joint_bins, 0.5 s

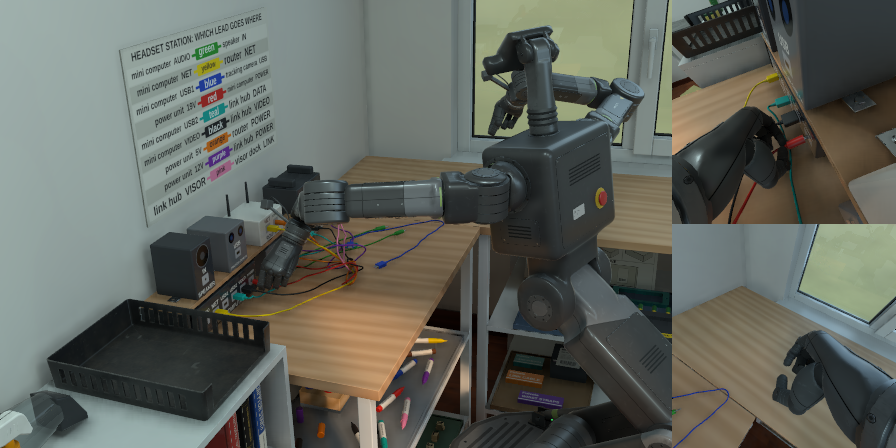R joints 128 82 -91 141 -110 102 -62, 397 -336 267, 35 21 -91, 52 -85 0, 6, tips 18 32 107, 18 63 107, 7 44 74, -10 40 66, -21 39 59. L joints 100 44 -115 85 -119 89 -14, 578 394 22, 38 8 -92, 36 -93 7, 0, tips 15 -40 107, 19 -54 109, 7 -45 63, -10 -43 56, -21 -42 51. Torso joints 193. Base. Camera -786 1531 907, 64 -66 -38, -73 -68 -6

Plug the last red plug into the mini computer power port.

128 128 128 128 128 128 128 16 128 128 128 128 128 128 128 128 128 128 128 128 128 128 128 129 129 128 129 127 128 127 0 128 128 128 129 128 127 128 128 128 128 128 128 128 128 128 128 128 128 128
